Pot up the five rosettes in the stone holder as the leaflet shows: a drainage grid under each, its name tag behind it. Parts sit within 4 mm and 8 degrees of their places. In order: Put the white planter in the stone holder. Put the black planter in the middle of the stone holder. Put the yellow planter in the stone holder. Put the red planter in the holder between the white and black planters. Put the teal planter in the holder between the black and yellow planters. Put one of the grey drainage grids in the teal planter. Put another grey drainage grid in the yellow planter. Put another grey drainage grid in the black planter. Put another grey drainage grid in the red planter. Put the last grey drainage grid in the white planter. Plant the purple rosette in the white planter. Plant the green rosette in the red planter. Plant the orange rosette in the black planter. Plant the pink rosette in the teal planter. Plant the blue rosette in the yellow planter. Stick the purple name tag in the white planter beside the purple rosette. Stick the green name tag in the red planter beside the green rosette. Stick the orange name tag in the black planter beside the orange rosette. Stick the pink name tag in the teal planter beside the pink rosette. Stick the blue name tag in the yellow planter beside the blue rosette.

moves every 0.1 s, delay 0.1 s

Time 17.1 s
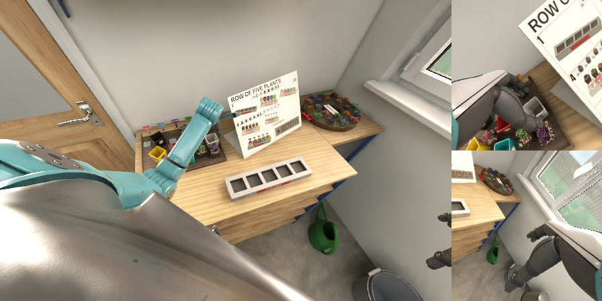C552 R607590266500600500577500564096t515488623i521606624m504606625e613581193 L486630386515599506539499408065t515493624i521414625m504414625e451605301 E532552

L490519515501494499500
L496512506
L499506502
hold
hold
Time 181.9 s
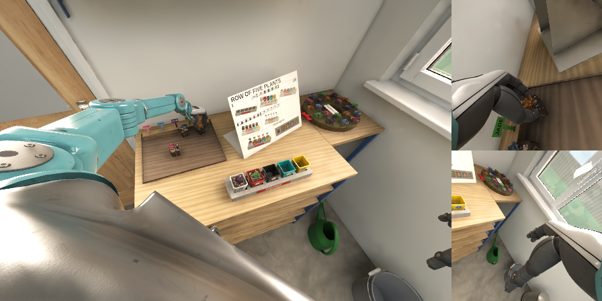C552 R607590266500600500577500564096t515488623i521606624m504606625e613581194 L467648411500600500441500419024t515474624i521434625m504436625e430569332 E532552

Li500504500m500505500
Li500504500m500502500
Lt500501500i500504500m500499500
Li500504500
Li500504500
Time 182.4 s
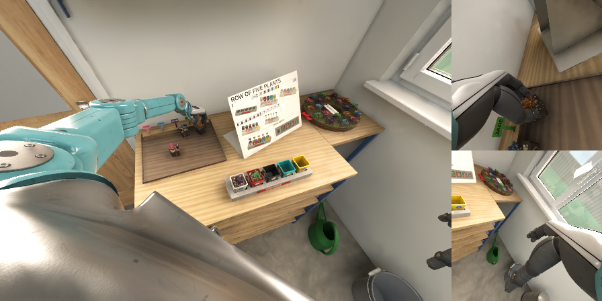C552 R607590266500600500577500564096t515488623i521606624m504606625e613581194 L467648411500600500441500419022t515475624i521440625m504439626e430569332 E532552

Li500504500
Lt500496500i500501500m500501500
Lt500491499i500502499m500503499
Lt501488498i499504498m500504499
Lt501490498i499505498
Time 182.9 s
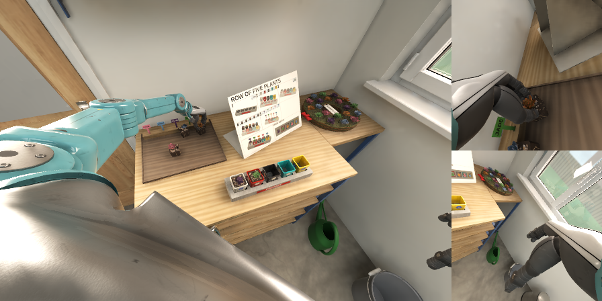C552 R607590266500600500577500564096t515488623i521606624m504606625e613581194 L467648411500600500441500419018t515473625i521441625m504440625e430569332 E532552

Lt501490498i499508498m500504499
Lm500505498
hold
L500498500t501491498i500507498
L500488500t501490498
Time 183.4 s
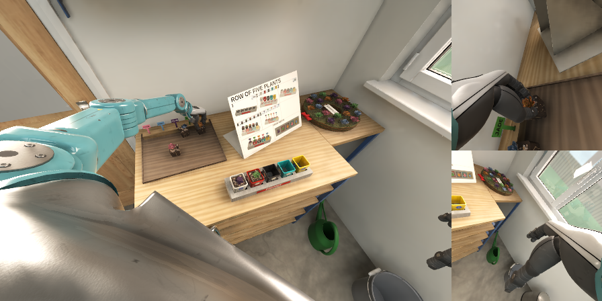C552 R607590266500600500577500564096t515488623i521606624m504606625e613581193 L467648411500600500441500419013t515471624i521444625m504442625e430569332 E532552

L500475500
L500462499500501500500e478474502
L502454496500502500500
L507454484500502500500
L513461471500502500500
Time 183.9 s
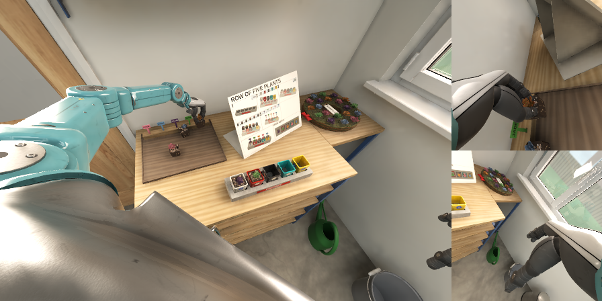C552 R607590266500600500577500564096t515488623i521606624m504606625e613581193 L468631409500600500439500420012t515470624i521444625m504443624e418556332 E532552

L517475460500502500500
L521488453499503500500
L523497449499503500500
L523500449499503499500
L525500450499503499500
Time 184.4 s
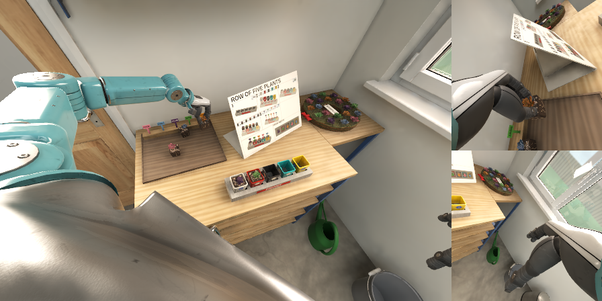C552 R607590266500600500577500564096t515488623i521606624m504606625e613581193 L477622386499600501436500423012t515470624i521444625m504443624e406551326 E532552

L528500451499503500500
L532500454500503500500
L535501457500503500500e512507507
L539500461499504500500
L543500465499504500500
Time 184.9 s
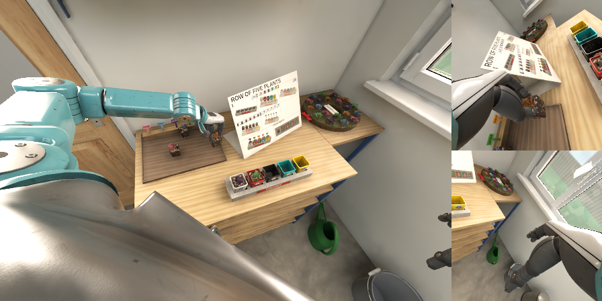C552 R607590266500600500577500564096t515488623i521606624m504606625e613581194 L494622362500600501432501427012t515470624i521444625m504443624e410554328 E532552

L546500469499503500500
L548500473500503500500
L550499477500503500500e544515513
L552500481500503500500e548512511
L553499483500503499500e550511508
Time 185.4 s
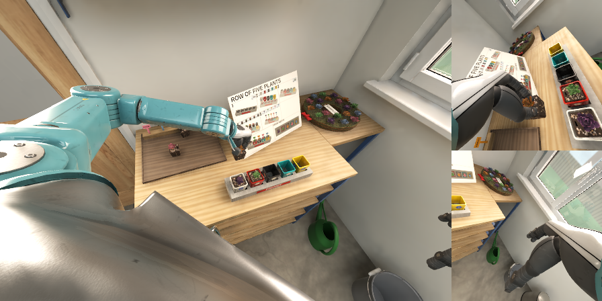C552 R607590266500600500577500564096t515488623i521606624m504606625e613581193 L519622347500600500428500431012t515470624i521444625m504443624e432563335 E532552

L553500483500503499500e551511504
L552503484500502500500e551511500
L548506485500502500500e548510496
L533512489e533510495
L516517494t501490497i499506498m501502500e516510495
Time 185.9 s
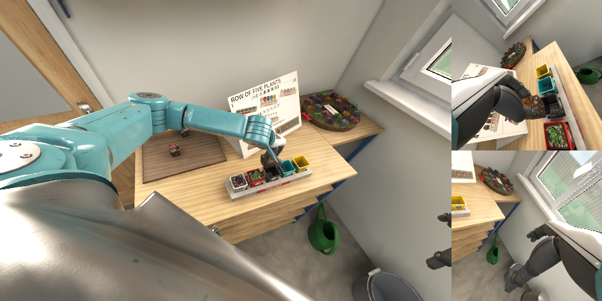C552 R607591266500600500577500564096t515488623i521606624m504606625e613581193 L546624339500600500425500434012t515470624i521444625m504443624e456569334 E532552

L505514498
L501506500
hold
hold
L500500500
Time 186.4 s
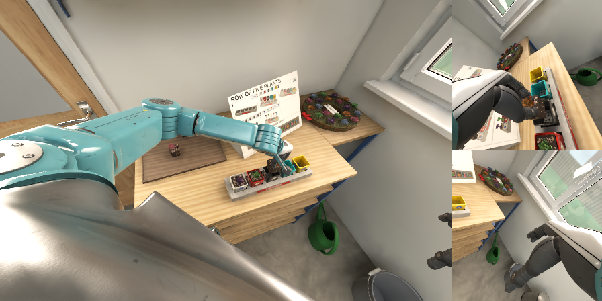C552 R607590266500600500577500564096t515488623i521606624m504606625e613581194 L549628338500600500425500434012t515470624i521444625m504443625e458570333 E532552

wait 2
L499507499
L499515499500499499500
L499520499
L499519499
L499517499
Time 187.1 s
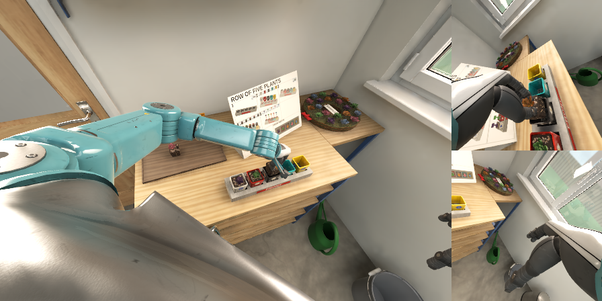C552 R607590266500600500577500564096t515488623i521606624m504606625e613581194 L548635337501600500425501434012t515470624i521444625m504443625e458574331 E532552

L500515500
L500512500
L500508500
hold
L500501500
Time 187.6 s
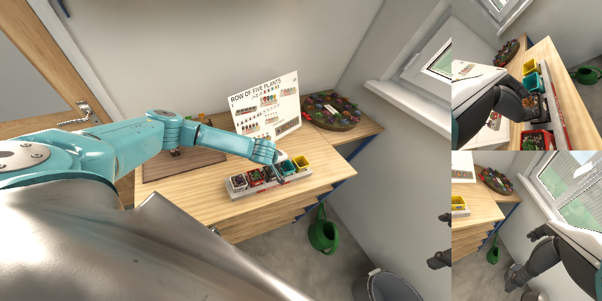C552 R607590266500600500577500564096t515488623i521606624m504606625e613581194 L548641337501600500425501434012t515470624i521444625m504443625e458577330 E532552

Lt502491498
hold
Lt502493498i500504498m500502499
Lt500498500i500501500m500501500
Lt499500500i500499500m500499500
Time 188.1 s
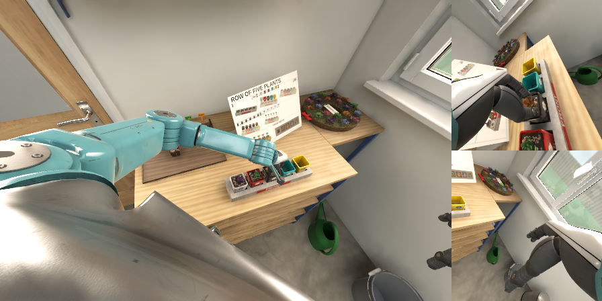C552 R607590266500600500577500564096t515488623i521606624m504606625e613581194 L548641337501600500425501434012t515470624i521444625m504443625e458577330 E532552

Lt499501500i500499500m500498500
Lt500501500i500498500m500497500
Lt500502500i500497500m500497500
Lt500506500i500492500m500492500
Lt500510500i499484500m500489499
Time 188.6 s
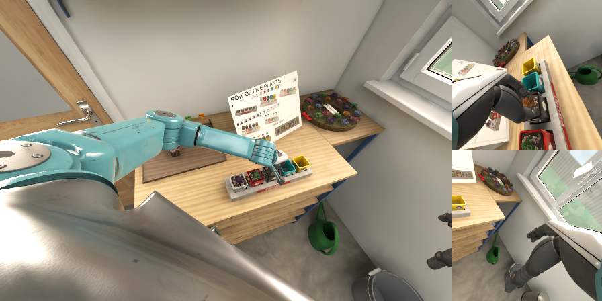C552 R607590266500600500577500564096t515488623i521606624m504606625e613581194 L548641337501600500425501434018t515473624i521441625m504439625e458577330 E532552

Lt501512500i500484500m500483499
Lt501507500m500486499
Lt500502500i500496500m500494501
Lt500499500m500501501
L500498500
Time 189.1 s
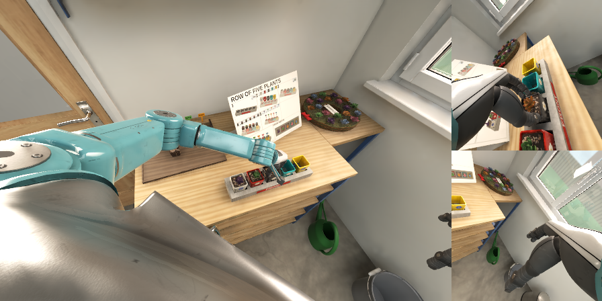C552 R607590266500600500577500564096t515488623i521606624m504606625e613581194 L548641337501600500425501434047t515484625i521424625m504421625e458577330 E532552

L500485500
L497471501500502500500e494483510
L483465505499505500500
L468468510499508500500
L455480515500511500500
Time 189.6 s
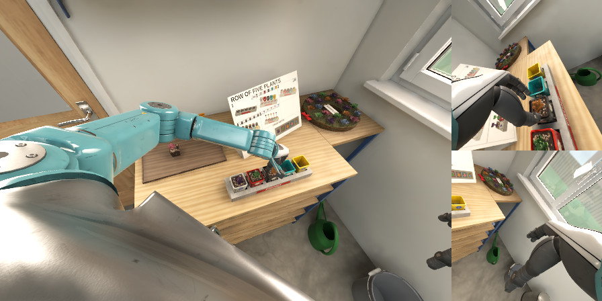C552 R607590266500600500577500564096t515488623i521606624m504606625e613581193 L543630339501600500422501437044t515483625i521424625m504423625e449569335 E532552

L448492517500513501500
L446498517500513501500
L446500517500513500500e448476494
L446500518499514500500
L446500518499515501500
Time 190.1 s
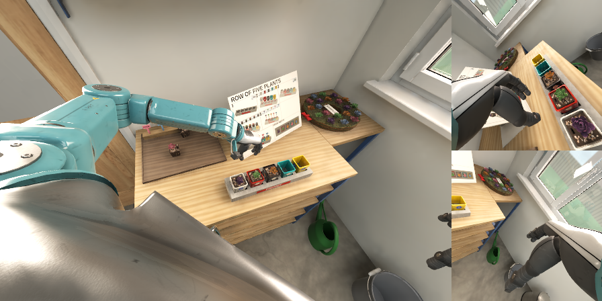C552 R607590266500600500577500564096t515488623i521606624m504606625e613581193 L516626348501600500410501457044t515483625i521424625m504423625e421557333 E532552

L446501518500515501500
L446501518500515500500
L445500518500515500500
L446500518500515500500
L446501517500515501500
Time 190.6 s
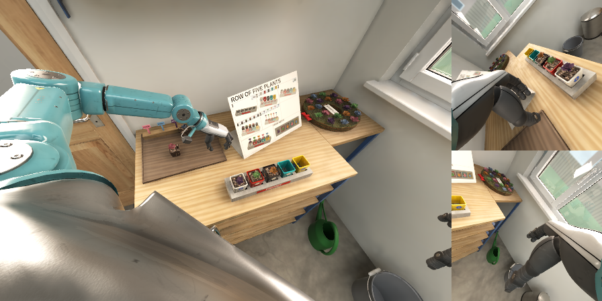C552 R607591266500600500577500564096t515488623i521606624m504606625e613581193 L487626357500600500401501483044t515483625i521424625m504423625e403549325 E532552

L447500517500515501500
L447500517500515500500
L447500517500515500500
L446500517500514500500
L447501517500513500500
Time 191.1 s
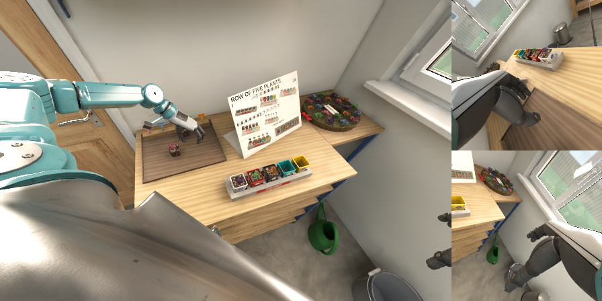C552 R607590266500600500577500564096t515488623i521606624m504606625e613581193 L458626367500600500400500510044t515483625i521424625m504423625e397547320 E532552

L449509517500512500500
L455517515500511501500
L472523509500508501500e516512512
L490524504500504501500
L499517501501502501500
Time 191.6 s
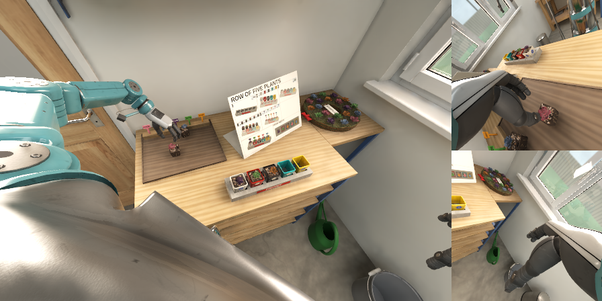C552 R607590266500600500577500564096t515488623i521606624m504606625e613581193 L437633373501600500404501528044t515483625i521424625m504423625e403553324 E532552

L500508500
L500502500
L500501500
hold
hold
hold
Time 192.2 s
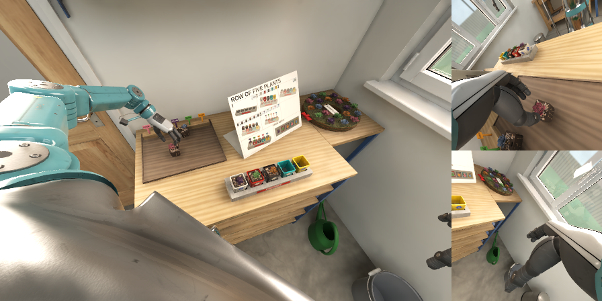C552 R607590266500600500577500564096t515488623i521606624m504606625e613581193 L436637373500600501404500529044t515483625i521424625m504423625e404554324 E532552

L500509500499500501500
L500517500
L501521500
L501521500
L500517500
